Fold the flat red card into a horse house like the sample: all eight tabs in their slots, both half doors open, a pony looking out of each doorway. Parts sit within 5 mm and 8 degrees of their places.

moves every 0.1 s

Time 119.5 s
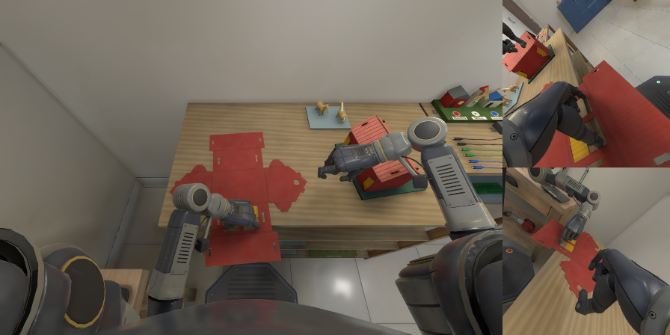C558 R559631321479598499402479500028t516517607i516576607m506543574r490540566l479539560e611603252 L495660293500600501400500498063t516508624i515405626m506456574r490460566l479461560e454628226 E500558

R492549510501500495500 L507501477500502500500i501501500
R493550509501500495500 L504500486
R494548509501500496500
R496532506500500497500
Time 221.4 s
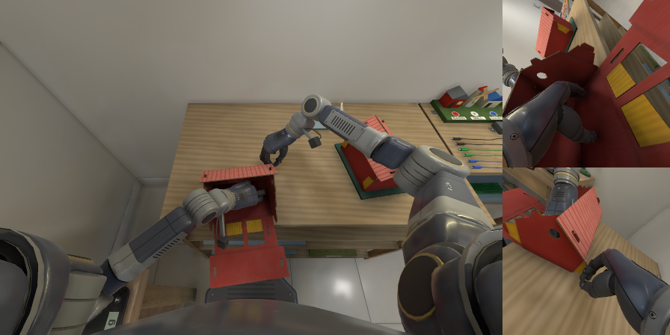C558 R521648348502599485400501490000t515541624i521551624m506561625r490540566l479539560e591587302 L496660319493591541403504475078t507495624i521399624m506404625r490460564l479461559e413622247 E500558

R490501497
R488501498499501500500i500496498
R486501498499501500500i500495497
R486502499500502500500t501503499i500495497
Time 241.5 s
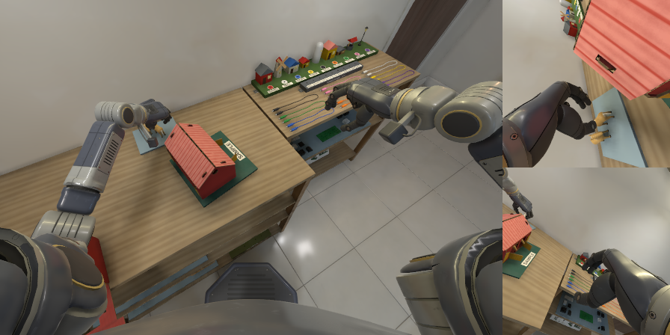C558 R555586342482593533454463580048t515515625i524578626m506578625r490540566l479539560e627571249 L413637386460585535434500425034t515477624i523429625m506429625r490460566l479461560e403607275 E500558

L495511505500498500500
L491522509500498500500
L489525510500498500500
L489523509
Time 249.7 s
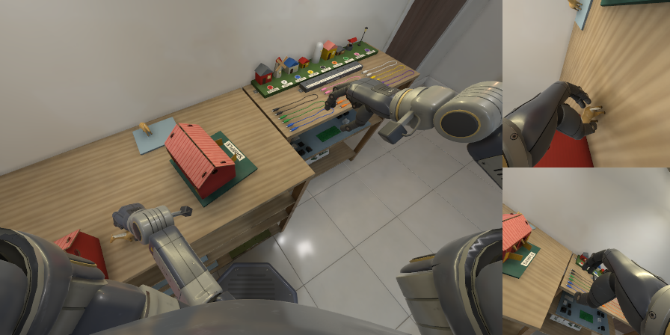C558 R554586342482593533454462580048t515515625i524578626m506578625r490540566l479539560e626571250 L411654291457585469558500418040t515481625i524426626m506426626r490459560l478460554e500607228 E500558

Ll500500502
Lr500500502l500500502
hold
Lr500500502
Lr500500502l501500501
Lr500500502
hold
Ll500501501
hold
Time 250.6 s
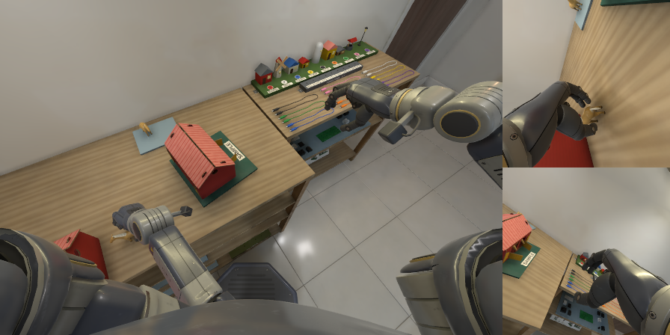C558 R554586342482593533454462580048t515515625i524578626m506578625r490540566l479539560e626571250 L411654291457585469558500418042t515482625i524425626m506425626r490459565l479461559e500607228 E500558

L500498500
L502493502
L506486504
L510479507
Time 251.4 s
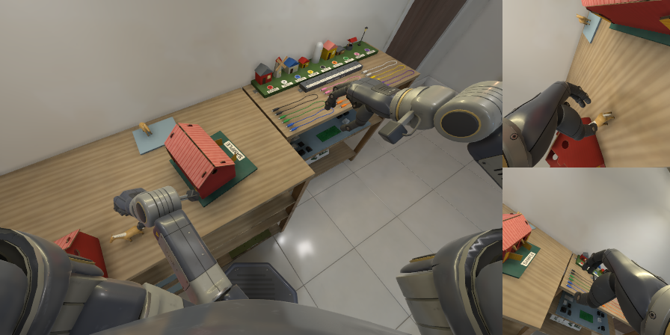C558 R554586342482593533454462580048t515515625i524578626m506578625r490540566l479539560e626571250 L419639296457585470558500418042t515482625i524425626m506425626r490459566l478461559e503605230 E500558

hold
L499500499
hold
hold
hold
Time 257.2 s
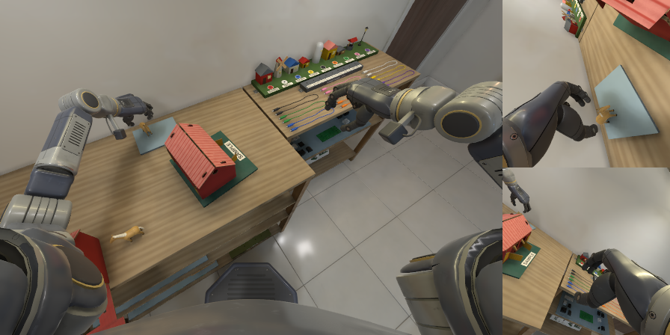C558 R555586342482593533454463580048t515515625i524578626m506578625r490540566l479539560e627571249 L395635389468588534428500431048t515485625i524422626m506422626r490459566l478461559e396596279 E500558

L502499499
hold
hold
hold
L496509502500499500500
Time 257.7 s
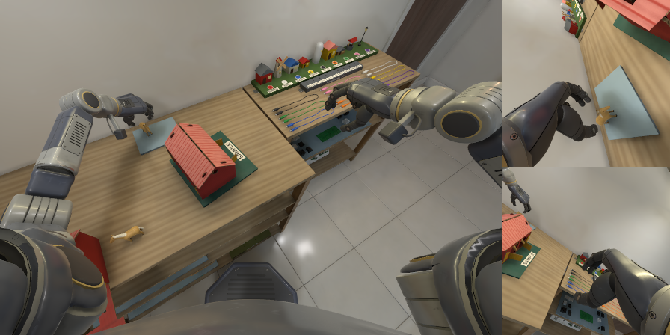C558 R555586342482593533454463580048t515515625i524578626m506578625r490540566l479539560e627571249 L396635389468588534428500431048t515485625i524422626m506422626r490459566l478461559e396596279 E500558

L492520506500497500500
L492523508
L492521507501499500500
L493518506501499500500
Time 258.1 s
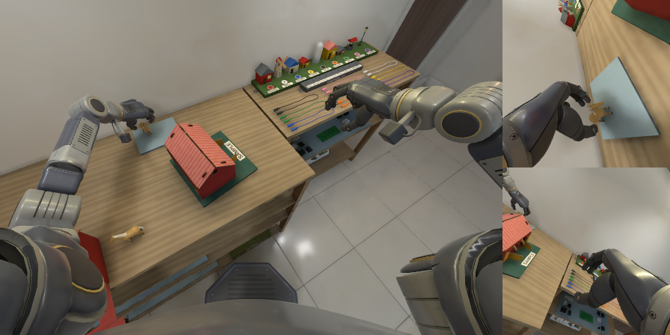C558 R555586342482593533454463580048t515515625i524578626m506578625r490540566l479539560e627571249 L392645392467588533430500429048t515485625i524422626m506422626r490459566l478461559e399597283 E500558

L494515505
L495511504
L496509502
hold
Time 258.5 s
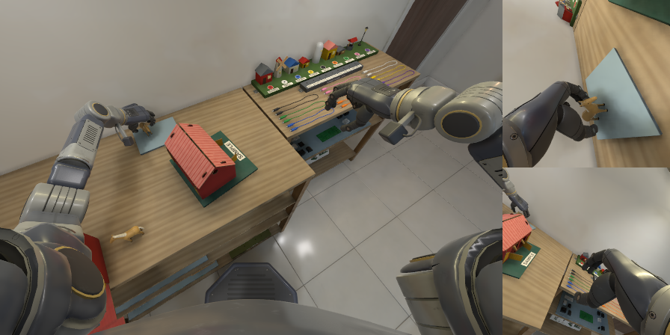C558 R555586342482593533454463580048t515515625i524578626m506578625r490540566l479539560e627571249 L390651395467588533430500428048t515485625i524422626m506422626r490459566l478461559e402597286 E500558

L500500499
L500499499
hold
Lt500494500i500505500m500505500
Lm500506500
Lt500494500i500506500m500506500
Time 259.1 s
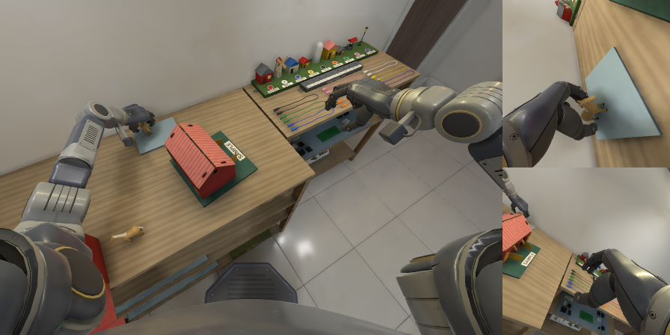C558 R555586342482593533454463580048t515515625i524578626m506578625r490540566l479539560e627571249 L390651395466588533430500428040t515481625i524426626m506426626r490459566l478461559e402597286 E500558

Lt500495500i500506500m500506500
Lt500495500i500506500m500506500
Lt500495500i500506500m500506500
Lt500495500i500506500m500506500
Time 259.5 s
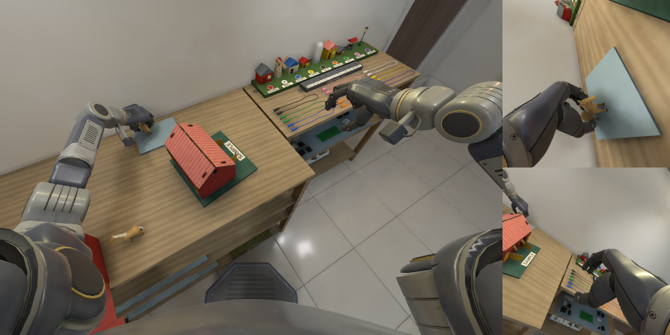C558 R555586342482593533454463580048t515515625i524578626m506578625r490540566l479539560e627571249 L390651395466588533430500428027t515475625i524433626m506433626r490459566l478461559e402597286 E500558

Lt500494500i500506500m500506500
Lt500494500i500506500m500507500
Lt500497499i499502500m500502499
Lt501493498i499503499m500503498l501500499
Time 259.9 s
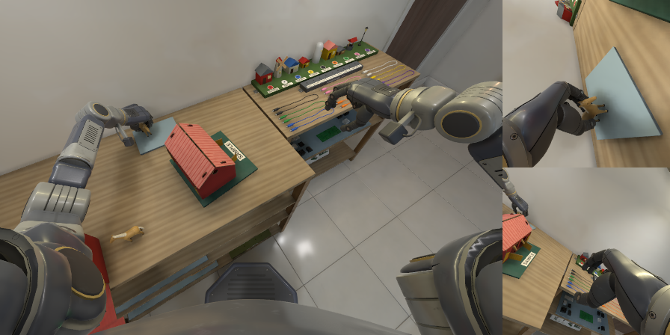C558 R555586342482593533454463580048t515515625i524578626m506578625r490540566l479539560e627571249 L390651395466588533430500428020t515473625i524438626m506438627r490459566l478461559e402597286 E500558

Lt501488496i499504498m500505497r500500497l501500497
Lt501486496i499505498m500506497
Lr500500497l501500497
Lt501488497i499506498r500500497l501499497
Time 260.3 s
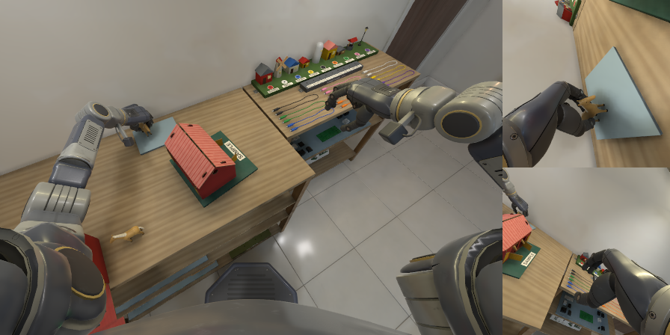C558 R555586342482593533454463580048t515515625i524578626m506578625r490540566l479539560e627571249 L390651395466588533430500428018t515471624i524438626m506438626r490460563l479461556e402597286 E500558

hold
Lr500500497l500500498
Ll500500498
Lr500499497
hold
Ll500499499
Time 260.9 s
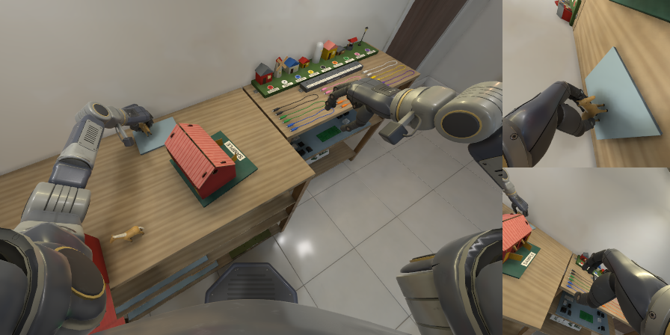C558 R555586342482593533454463580048t515515625i524578626m506578625r490540566l479539560e627571249 L390651395466588533430500428018t515471624i524438625m507438626r490459557l479459552e402597286 E500558

hold
Lr500499499l500499499
L500498499
L500491499
L501482498r499499499l500499499
L503470496
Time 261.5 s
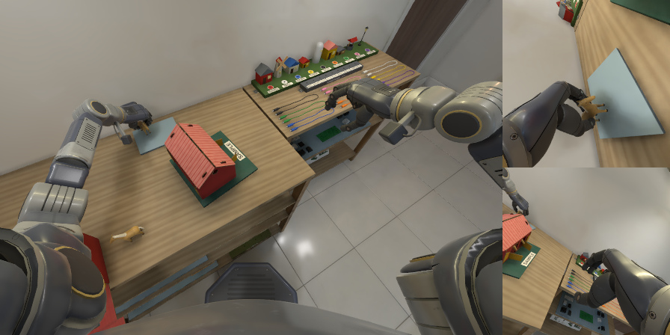C558 R555586342482593533454463580048t515515625i524578626m506578625r490540566l479539560e627571249 L390648395466588533430500428018t515471624i524438625m507438626r490458556l478459551e401596285 E500558

L506461494e486489494
L508456492500501500500
L512455491500502500500
L519457488500503500500
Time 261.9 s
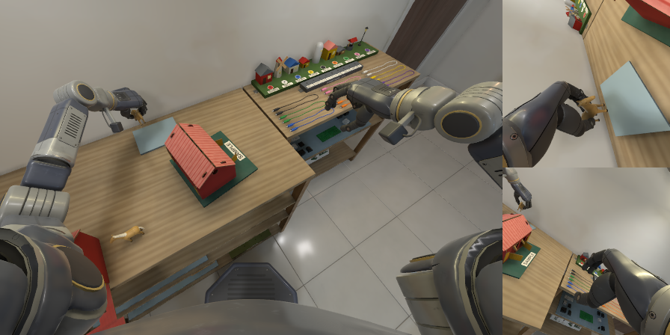C558 R555586342482593533454463580048t515515625i524578626m506578625r490540566l479539560e627571249 L393629392467588534429500429018t515471624i524438625m507438626r490457556l478458551e395592282 E500558

L525458485500505500500
L530462482499506500500
L534466481499507500500e493492496
L539475479500508500500e494496495
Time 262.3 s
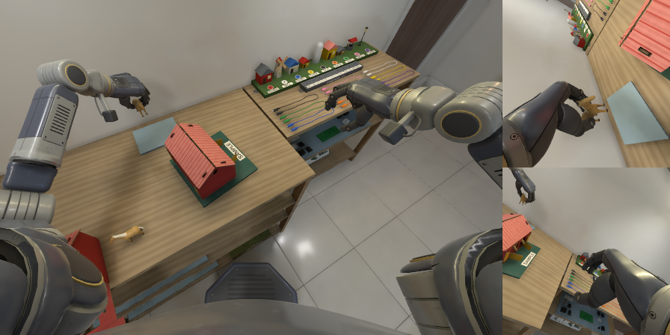C558 R555586342482593533454463580048t515515625i524578626m506578625r490540566l479539560e627571249 L406613385469588536423500436018t515471624i524438625m507438626r490457556l478458551e391589279 E500558

L542484476500508499500e498502494
L544492475500509499500e501507494
L545496475500509500500e502507496
L545497475499509500500e503507498
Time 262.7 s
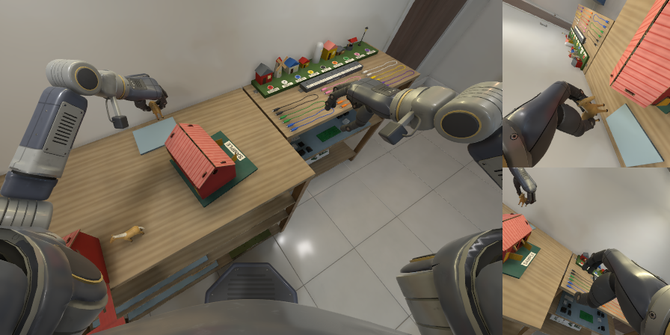C558 R555586342482593533454463580048t515515625i524578626m506578625r490540566l479539560e627571249 L426608375474588540416500447018t515471624i524438625m507438626r490457556l478458551e391591276 E500558

L545496475499509499500e503505500
L544495475500509499500
L543492475500509500500
L542487476500509500500
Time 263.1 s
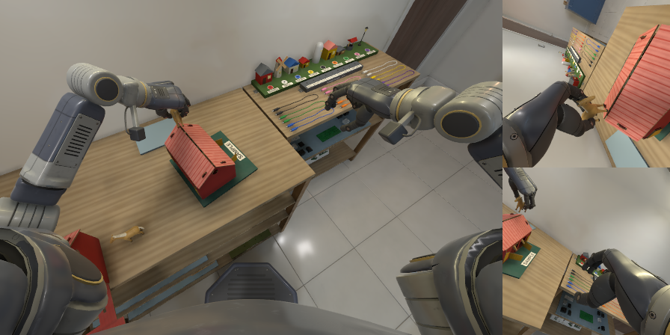C558 R555586342482593533454463580048t515515625i524578626m506578625r490540566l479539560e627571249 L446606364480588543409500459018t515471624i524438625m507438626r490457556l478458551e392593277 E500558

L538485478500508500500
L522490487
L507496495
hold
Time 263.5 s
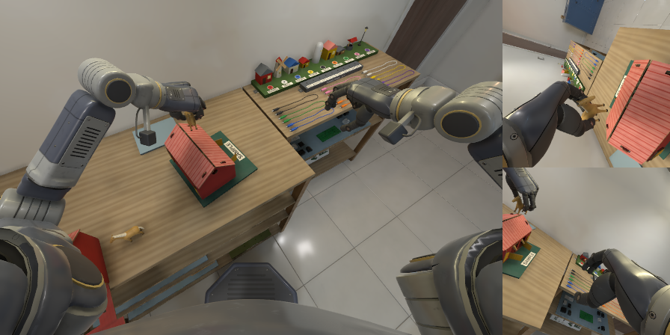C558 R555586342482593533454463580048t515515625i524578626m506578625r490540566l479539560e627571249 L456601358483588544406500465018t515471624i524438625m507438626r490457556l478458551e393592280 E500558

hold
hold
hold
B499501501
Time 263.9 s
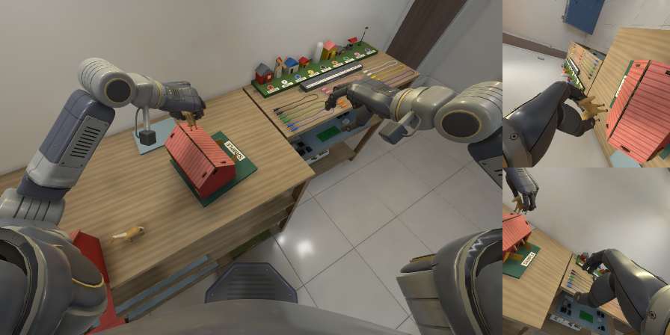C558 R555586342482593533454463580048t515515625i524578626m506578625r490540566l479539560e627571249 L456601358483588544406500465018t515471624i524438625m507438626r490457556l478458551e393592280 E500558

B494505506
B486511513
B479518521
B473523527
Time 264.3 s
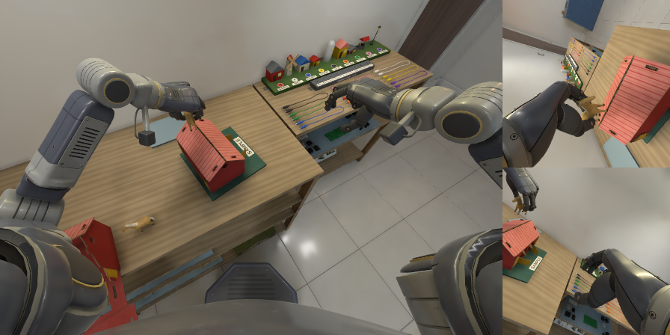C558 R554586341481593533454462580048t515515625i524578626m506578625r490540566l479539560e627571248 L456601357483588544406499465018t515471624i524438625m507438626r490457556l478458551e394592281 E500558

B467528532
B461532537
B457535542
B453537546
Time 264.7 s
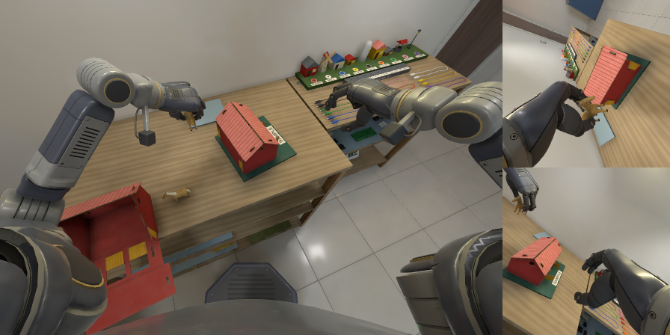C558 R555586342482593533454463580048t515515625i524578626m506578625r490540566l479539560e629571248 L456601358483588544406500465018t515471624i524438625m507438626r490457556l478458551e396592284 E500558

B450540549
B448542551
B447542551
B447542551
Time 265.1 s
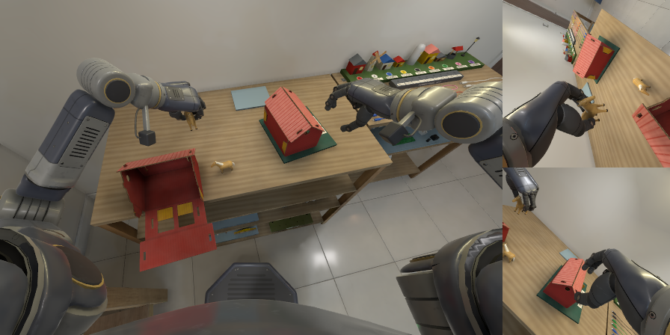C558 R555586342482593533454463580048t515515625i524578626m506578625r490540566l479539560e630571249 L457601358483588544406500465018t515471624i524438625m507438626r490457556l478458551e398592285 E500558

B448541550
B451540549
B454537546
B457534542
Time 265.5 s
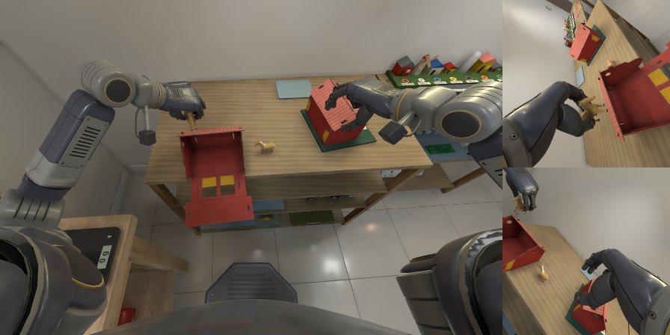C558 R555586342482593533454463580048t515515625i524578626m506578625r490540566l479539560e630571250 L457601358484588544406500465018t515471624i524438625m507438626r490457556l478458551e397592285 E500558

B462531537
B468527532
B474522526
B480517520
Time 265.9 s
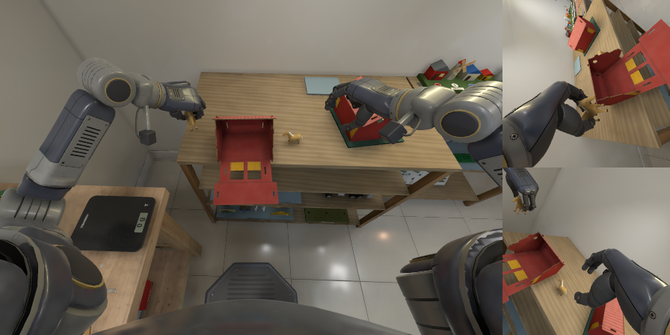C558 R555586343482593533453463580048t515515625i524578626m506578625r490540566l479539560e629571250 L457601359484588544406500465018t515471624i524438625m507438626r490457556l478458551e396592283 E500558

Lt500488497i500505499m499506498 B487511513
B494505506
hold
hold
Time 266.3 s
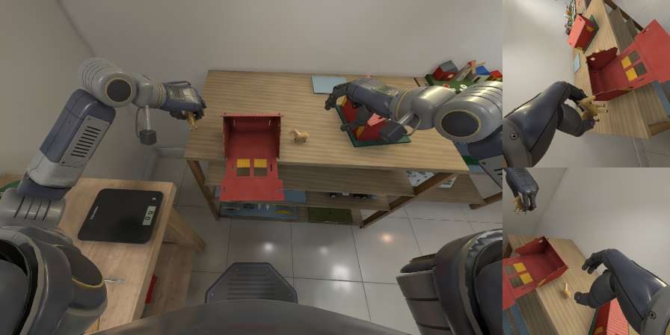C558 R555586343482593533454463580048t515515625i524578626m506578625r490540566l479539560e627571250 L457602359483588544406500465018t514471624i524438626m506437626r490457556l478458551e394592281 E500558

hold
hold
hold
L516511502500506500500
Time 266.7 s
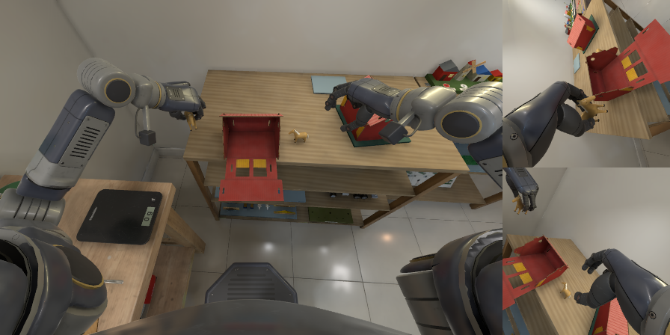C558 R555586342482593533454462580048t515515625i524578626m506578625r490540566l479539560e627571249 L457602359484588545406500466018t514471624i524438626m506437626r490457556l478458551e394592280 E500558

L536522508500513500500
L546519511500517500500
L547511511500517500500t502489497i499505498
L544514509500516500500e520497524
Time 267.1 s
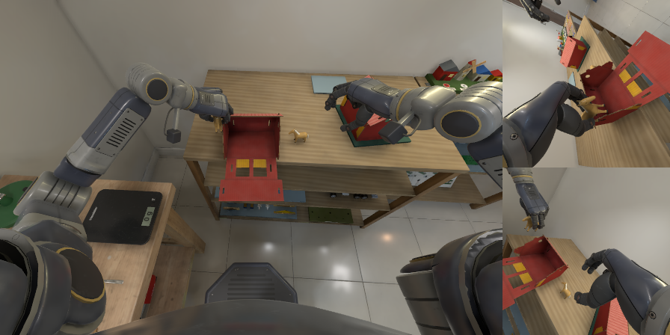C558 R555586342482593533454463580048t515515625i524578626m506578625r490540566l479539560e627571249 L477610363495588547400499490018t515471624i524438625m506437626r490457556l478458551e402593289 E500558

L538523507500514499500e520502517
L527534505501511499500e518511506
L518543503501508499500e515517498
L512547502500505500500e513518495
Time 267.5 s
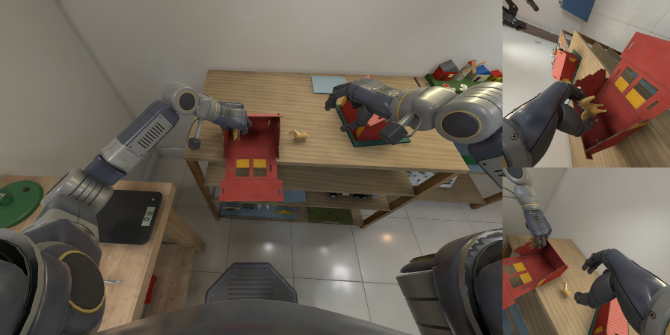C558 R555586342482593533454462580048t515515625i524578626m506578625r490540566l479539560e627571249 L489627366503588547400500506018t515471624i524438625m506438626r490457556l478458551e409597293 E500558

L510545502500504500500e513517495
L507539505e512513497
L504530506e510508499
L501516504501501500500
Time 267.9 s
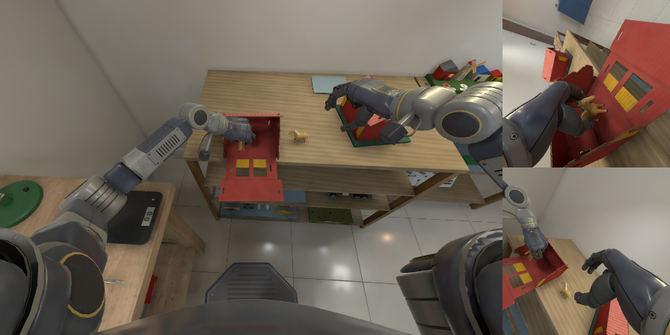C558 R555586342482593533454463580048t515515625i524578626m506578625r490540566l479539560e627571249 L492643369504588547400500509018t515471624i524438625m506438626r490457556l478458551e414603292 E500558

L500505500
hold
hold
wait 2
L499498499
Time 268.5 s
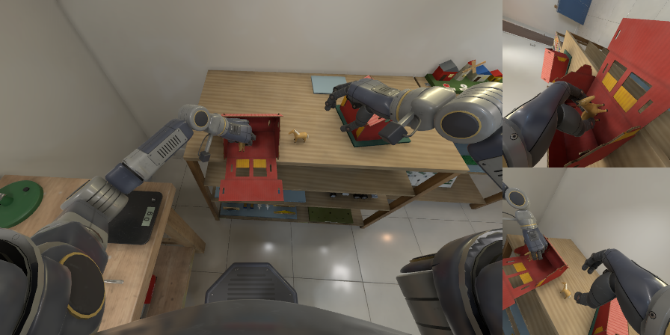C558 R555586342482593533454463580048t515515625i524578626m506578625r490540566l479539560e627571249 L492643369504588547400500509018t515471624i524438625m506438626r490457556l478458551e415603292 E500558

hold
hold
hold
L500507504
L500515508
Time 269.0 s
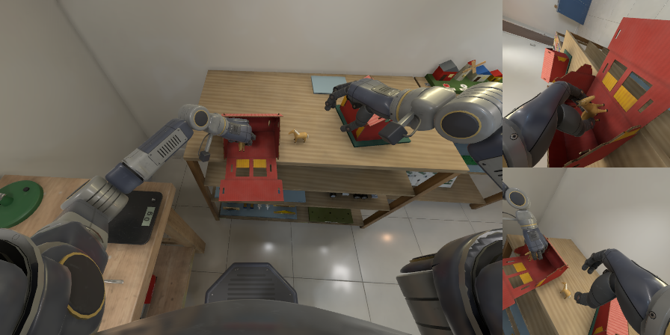C558 R555586342482593533454462580048t515515625i524578626m506578625r490540566l479539560e627571249 L492644370504588547400500509018t515471624i524438625m506438626r490457556l478458551e415603292 E500558

L500517509
L501514508
L500511506
L500508503
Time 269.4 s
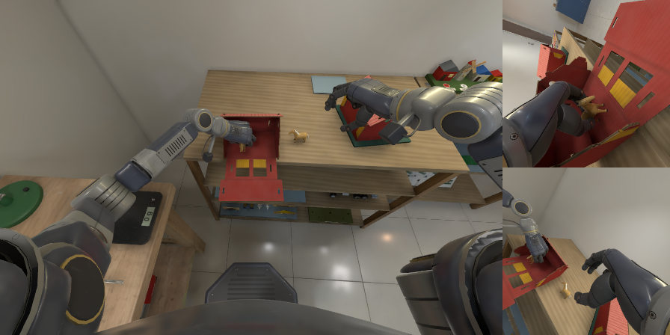C558 R555586342482593533454463580048t515515625i524578626m506578625r490540566l479539560e627571249 L493651374504588547400500509018t515471624i524438625m506438626r490457556l478458551e419604293 E500558

L500505501
L500503500
hold
L499500499
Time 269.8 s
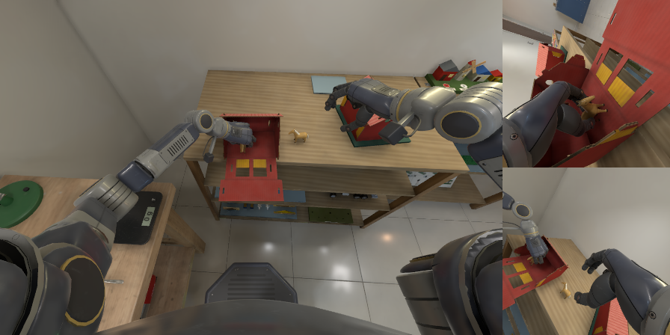C558 R555586342482593533454463580048t515515625i524578626m506578625r490540566l479539560e627571249 L493653374504588547400500509018t515471624i524438625m506438626r490457556l478458551e420605294 E500558

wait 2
Lt501492498i499504499m500505498
Lt500497499i500501499m500502499
Lt500501500i500499500m500499500
Lt500502500i500498500m500498500
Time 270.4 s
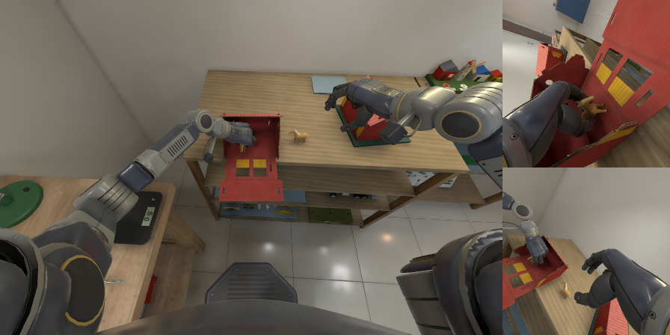C558 R555586342482593533454463580048t515515625i524578626m506578625r490540566l479539560e627571249 L493653374504588547400500509021t515473624i524437625m506436626r490457556l478458551e420605294 E500558

Lt500503500i500497500m500497500
Lt500504500i500496500m500496500
Lt500509500i500489500m500489500r500500503l500502504
Lt500507500r500501504l500501503
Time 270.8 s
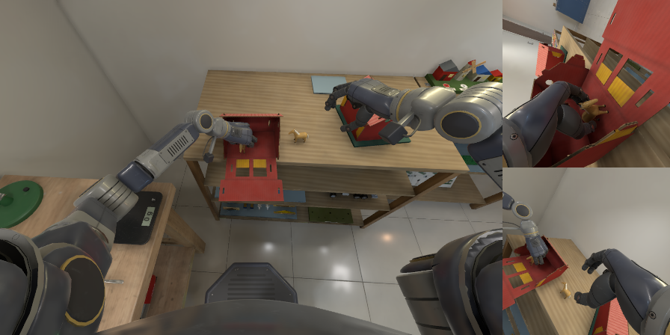C558 R555586342482593533454463580048t515515625i524578626m506578625r490540566l479539560e627571249 L493653374504588547400500509036t515479624i524428625m506428626r490458558l478459553e420605294 E500558

Lr500502507l501502506
Lr500501504l501500503
Lr500499503l500500503
Lr500500502l500500502
Lr500500502
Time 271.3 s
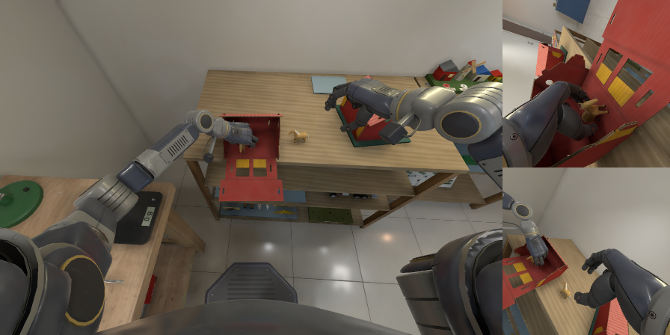C558 R555586342482593533454463580048t515515625i524578626m506578625r490540566l479539560e627571249 L493653374504588547400500509043t515482624i524425625m506424626r490459564l478460558e420605294 E500558

hold
Lr500501501l501500501
hold
Lr500501501
Ll500501501
L499498498
L499494496
L499488493
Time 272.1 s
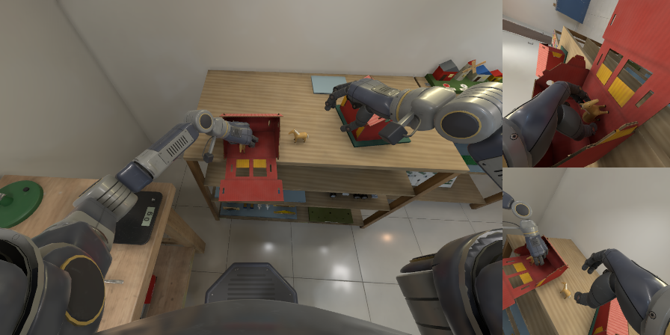C558 R555586342482593533454463580048t515515625i524578626m506578625r490540566l479539560e627571249 L493652374504588547400500509043t515482624i524425625m506424626r490460566l478461560e419605293 E500558

L498480489
L498474486e488495498
L498472484e487493499
L498473484
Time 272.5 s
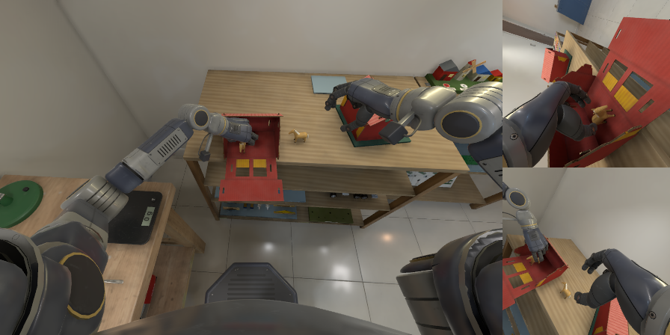C558 R555586342482593533454462580048t515515625i524578626m506578625r490540566l479539560e627571249 L492641368504588547400500509043t515482624i524425625m506424626r490460566l478461560e414603292 E500558

L498483490
hold
hold
hold
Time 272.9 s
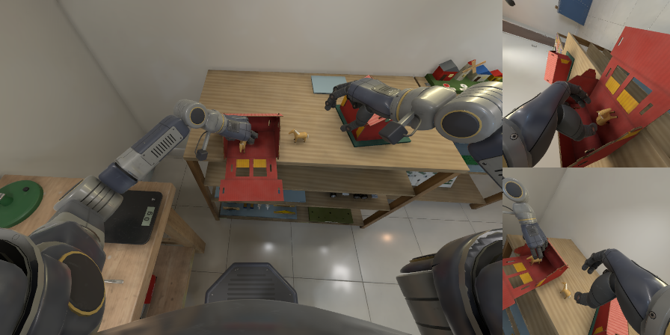C558 R555586342482593533454463580048t515515625i524578626m506578625r490540566l479539560e627571249 L492637366504588547400500509043t515482624i524425625m506424626r490460566l478461560e413602291 E500558

L500499499
hold
L499504503499501500500
L499512511497503500500
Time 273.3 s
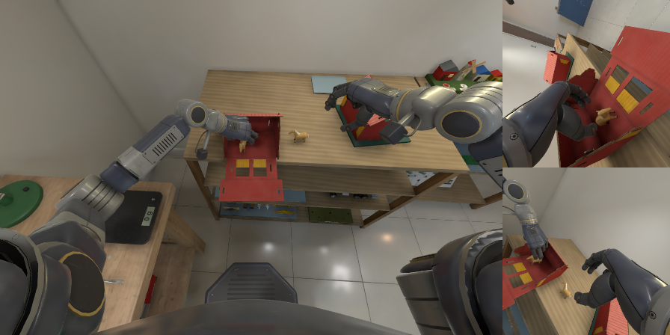C558 R555586342482593533454462580048t515515625i524578626m506578625r490540566l479539560e627571249 L492639368505589546401500511043t515482624i524425625m506424626r490460566l478461560e413602292 E500558

L499519515496503500500
L500521514497502501500
L500520511
L500517508500501500500
